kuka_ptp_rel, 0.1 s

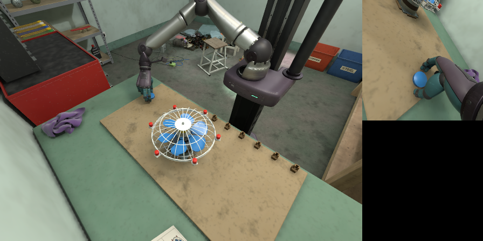R joints 89 67 54 79 -14 54 -89, 426 -375 28, 0 0 -100, 77 64 0, 62, tips 15 9 124, 24 85 125, 7 85 125, -10 40 66, -22 39 60. Torso joints 667. Base. Camera 795 263 626, -45 -48 -76, -70 71 -3

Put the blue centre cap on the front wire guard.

GRIP(51.4)
SET_thumb({thumb_x 0.0, thumb_y 1.1, thumb_z 0.0})
SET_index({index_x 0.0, index_y -1.0, index_z 0.0})
